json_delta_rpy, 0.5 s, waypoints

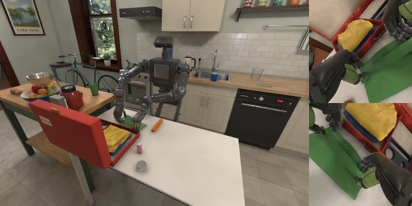R 617 -103 827, -43 1 -90, 90 8 -43, 28, tips 15 25 124, 21 68 126, 4 68 125, -12 68 122, -28 69 109. L 665 61 829, -1 0 -100, -96 29 1, 20, tips 15 -30 124, 21 -64 125, 4 -65 125, -13 -65 122, -28 -67 110. Base. Camera 1374 561 1469, -80 -40 -45, -45 89 1

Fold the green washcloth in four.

{"right": {"position": {"x": 3.1, "y": 0.2, "z": 1.6}, "rotation": {"roll": 0.0, "pitch": -0.1, "yaw": 0.0}, "grip": 0.28, "thumb": {"thumb_x": -0.1, "thumb_y": 0.5, "thumb_z": 0.0}, "index": {"index_x": 0.1, "index_y": -0.4, "index_z": 0.1}, "middle": {"middle_x": -0.1, "middle_y": -0.4, "middle_z": 0.2}, "ring": {"ring_x": 0.0, "ring_y": 0.2, "ring_z": 0.0}, "little": {"little_x": 0.1, "little_y": 0.2, "little_z": 0.0}}, "left": {"position": {"x": 0.2, "y": 0.5, "z": 5.0}, "rotation": {"roll": 0.0, "pitch": 0.1, "yaw": 0.0}, "thumb": {"thumb_x": -0.1, "thumb_y": 0.3, "thumb_z": 0.1}, "index": {"index_x": 0.0, "index_y": -0.2, "index_z": -0.1}, "middle": {"middle_x": 0.1, "middle_y": -0.5, "middle_z": -0.2}, "ring": {"ring_x": 0.0, "ring_y": -0.5, "ring_z": 0.0}, "little": {"little_x": 0.2, "little_y": -0.3, "little_z": -0.1}}, "base": {"forward": 0.0, "left": 0.1, "turn_left": 0.0}}
